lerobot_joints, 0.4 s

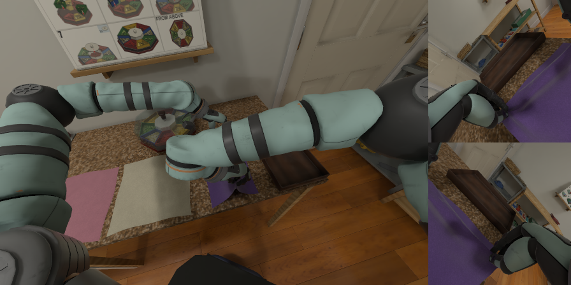R joints 122 10 -90 97 -135 135 -63, 386 69 879, 0 0 -100, 52 -85 0, 0, tips 14 34 102, 19 44 105, 3 48 104. L joints 97 75 -86 104 117 -47 -1, 554 172 879, 0 0 -100, -52 85 0, 0, tips 13 -38 102, 18 -48 106, 3 -46 104. Torso joints 155. Base. Head 20 36. Camera 202 32 1264, 60 28 -75, 33 -94 -8
{"right_j1.pos": 122.0, "right_j2.pos": 10.2, "right_j3.pos": -89.7, "right_j4.pos": 96.8, "right_j5.pos": -135.2, "right_j6.pos": 134.6, "right_j7.pos": -62.8, "right_grip.pos": 0, "right_thumb_x.pos": 14.2, "right_thumb_y.pos": 34.2, "right_thumb_z.pos": 102.4, "right_index_x.pos": 18.7, "right_index_y.pos": 44.4, "right_index_z.pos": 104.8, "right_middle_x.pos": 3.1, "right_middle_y.pos": 47.9, "right_middle_z.pos": 103.6, "left_j1.pos": 96.5, "left_j2.pos": 74.5, "left_j3.pos": -85.6, "left_j4.pos": 104.3, "left_j5.pos": 117.3, "left_j6.pos": -46.8, "left_j7.pos": -1.3, "left_grip.pos": 0, "left_thumb_x.pos": 12.8, "left_thumb_y.pos": -38.5, "left_thumb_z.pos": 102.3, "left_index_x.pos": 17.8, "left_index_y.pos": -47.7, "left_index_z.pos": 105.5, "left_middle_x.pos": 3.3, "left_middle_y.pos": -46.3, "left_middle_z.pos": 104.0, "t1.pos": 155.5, "forward.pos": 0.0, "left.pos": 0.0, "turn_left.pos": 0.0, "pan.pos": 20.1, "tilt.pos": 35.6}

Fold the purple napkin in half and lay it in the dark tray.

{"right_j1.pos": 126.1, "right_j2.pos": 12.0, "right_j3.pos": -88.3, "right_j4.pos": 96.8, "right_j5.pos": -132.3, "right_j6.pos": 135.9, "right_j7.pos": -65.5, "right_grip.pos": 0, "right_thumb_x.pos": 14.8, "right_thumb_y.pos": 48.2, "right_thumb_z.pos": 96.4, "right_index_x.pos": 16.7, "right_index_y.pos": 32.3, "right_index_z.pos": 99.7, "right_middle_x.pos": 3.4, "right_middle_y.pos": 46.3, "right_middle_z.pos": 102.4, "left_j1.pos": 99.4, "left_j2.pos": 75.8, "left_j3.pos": -84.0, "left_j4.pos": 104.4, "left_j5.pos": 121.3, "left_j6.pos": -51.2, "left_j7.pos": -0.1, "left_grip.pos": 0, "left_thumb_x.pos": 14.6, "left_thumb_y.pos": -51.6, "left_thumb_z.pos": 96.2, "left_index_x.pos": 16.6, "left_index_y.pos": -33.3, "left_index_z.pos": 99.3, "left_middle_x.pos": 3.8, "left_middle_y.pos": -43.3, "left_middle_z.pos": 102.1, "t1.pos": 155.4, "forward.pos": -0.3, "left.pos": 0.1, "turn_left.pos": 0.0, "pan.pos": 20.2, "tilt.pos": 35.6}
